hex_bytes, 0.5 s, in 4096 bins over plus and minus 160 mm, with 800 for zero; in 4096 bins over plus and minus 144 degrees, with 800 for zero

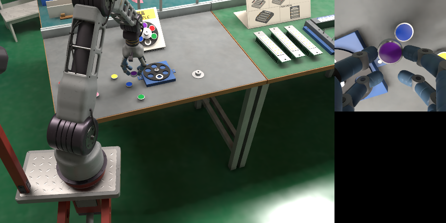R -138 1011 1242, -1 100 0, -100 -1 3, 30, tips 18 -22 147, 18 23 147, -18 18 145, -18 -18 145. Base. Camera 1084, 1 72 70, 100 -1 0

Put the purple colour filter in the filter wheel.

3834B07D9800803805E2880081F7FF8007D27F28007C87F280082C7F2800800800
